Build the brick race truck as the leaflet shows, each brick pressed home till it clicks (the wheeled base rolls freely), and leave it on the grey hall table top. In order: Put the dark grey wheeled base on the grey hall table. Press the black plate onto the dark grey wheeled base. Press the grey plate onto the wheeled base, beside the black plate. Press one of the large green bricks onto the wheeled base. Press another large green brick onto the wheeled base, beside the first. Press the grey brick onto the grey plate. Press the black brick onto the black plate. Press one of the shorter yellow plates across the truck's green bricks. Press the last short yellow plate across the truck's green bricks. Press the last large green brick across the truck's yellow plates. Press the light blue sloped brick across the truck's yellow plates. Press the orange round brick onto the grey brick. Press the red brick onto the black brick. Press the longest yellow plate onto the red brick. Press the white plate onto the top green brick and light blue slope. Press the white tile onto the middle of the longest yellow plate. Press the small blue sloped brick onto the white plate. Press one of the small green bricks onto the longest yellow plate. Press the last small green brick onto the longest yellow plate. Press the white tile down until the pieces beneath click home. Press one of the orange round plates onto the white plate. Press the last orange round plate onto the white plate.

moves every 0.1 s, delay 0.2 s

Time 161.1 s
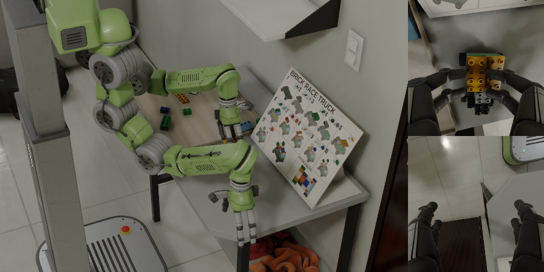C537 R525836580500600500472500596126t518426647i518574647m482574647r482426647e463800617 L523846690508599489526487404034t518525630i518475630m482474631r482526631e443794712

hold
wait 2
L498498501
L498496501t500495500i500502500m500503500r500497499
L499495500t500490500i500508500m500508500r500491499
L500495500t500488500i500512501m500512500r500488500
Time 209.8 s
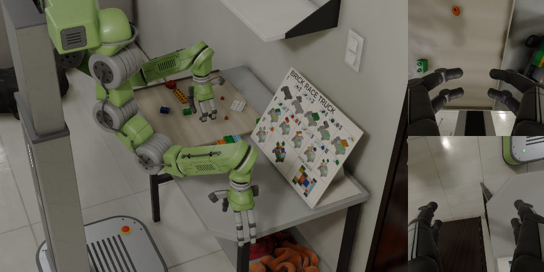C537 R525836580500600500472500596126t518426647i518574647m482574647r482426647e463800617 L496840726503600499546498411039t519528630i518472631m482472630r482528631e420796723

L481505558501492501500
L480506557501493501500
L477507556500493500500
L476507555500492500500
L474507554501492501500
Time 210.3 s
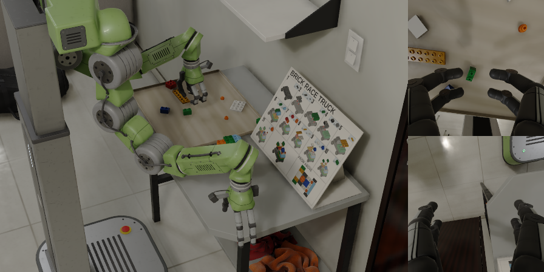C537 R525836580500600500472500596126t518426647i518574647m482574647r482426647e463800617 L486843756502600499558498419039t519528630i518472631m482472630r482528631e415797729

L472507554501492501500
L469508553501493501500
L468508551501493501500
L472507543501494501500
L477506533501495501500
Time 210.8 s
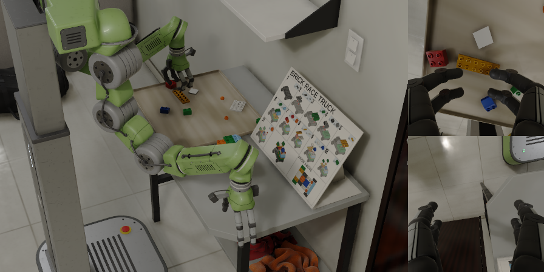C537 R525836580500600500472500596126t518426647i518574647m482574647r482426647e463800617 L471847784501600499569499428039t519528630i518472631m482472630r482528631e413797735

L484504522501496500500
L489502513
L495500506
hold
hold
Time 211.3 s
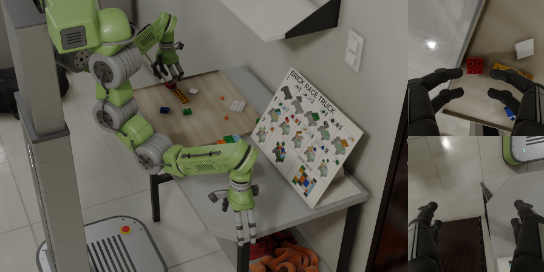C537 R525836580500600500472500596126t518426647i518574647m482574647r482426647e463800617 L463849795501600500573499432039t519528630i518472631m482472630r482528631e412798738

L499500500
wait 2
L499503500
L499507500
L499511500
L499512500
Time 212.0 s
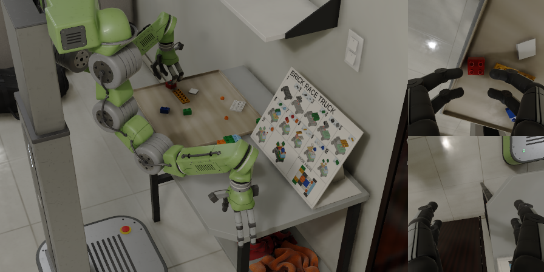C537 R525836580500600500472500596126t518426647i518574647m482574647r482426647e463800617 L463851795500600500573500432039t519528630i518472631m482472630r482528631e412798738

L499510500
L499508500t500496500i500503500m500503500r500497500
L499506500t500494500i500508500m500508500r500492500
Li500510500m500510500r500489500
L499501500i500505500m500505500r500495500
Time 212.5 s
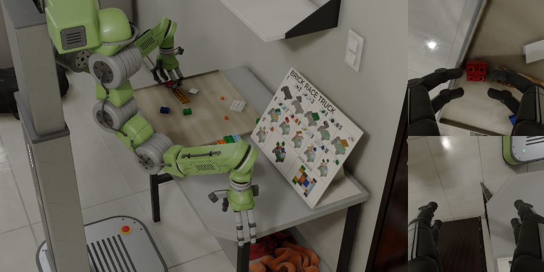C537 R525836580500600500472500596126t518426647i518574647m482574647r482426647e463800617 L463856795500600500573500432034t519525630i518475631m482475630r482526631e412800738

Li500505500m500505500r500495500
Lt500502500i500502499m500501499r500499499
Lt500500499i500505497m500503498r500497498
hold
Lt500496499i500506498m500505499r500495499
hold
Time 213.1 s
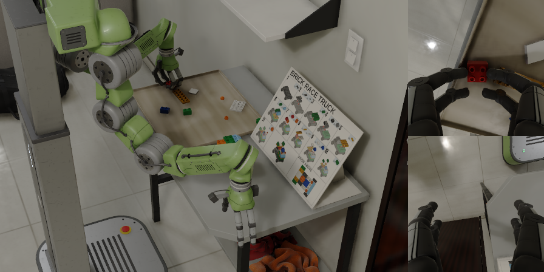C537 R525836580500600500472500596126t518426647i518574647m482574647r482426647e463800617 L463856795501600500573500432027t519524630i518481630m482482629r482517629e411800738

hold
L499500500500500501500t500496499
hold
hold
hold
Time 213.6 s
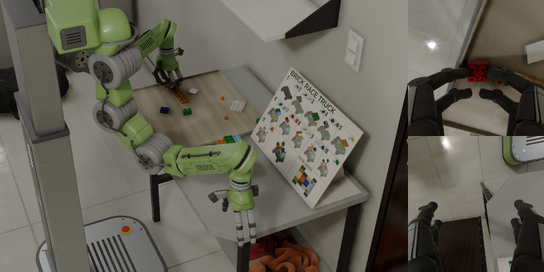C537 R525836580500600500472500596126t518426647i518574647m482574647r482426647e463800617 L463856795500600500573500432026t519523630i518481630m482487629r482513629e412800738

L499499500
L499496500
L499491500
L500487499
L502487496
L506488491500501500500
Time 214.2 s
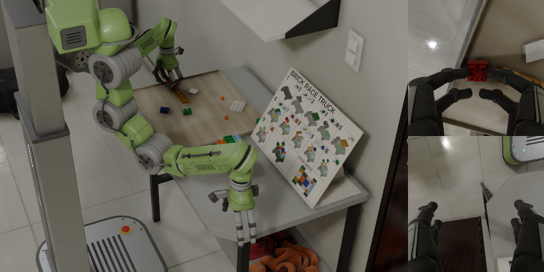C537 R525836580500600500472500596126t518426647i518574647m482574647r482426647e463800617 L463854795500600500573500432025t519522630i518481630m482487629r482513629e412799738

L513487482500503500500
L519486473500504500500
L526485462500506500500
L532483453499507500500
L533484449499508500500
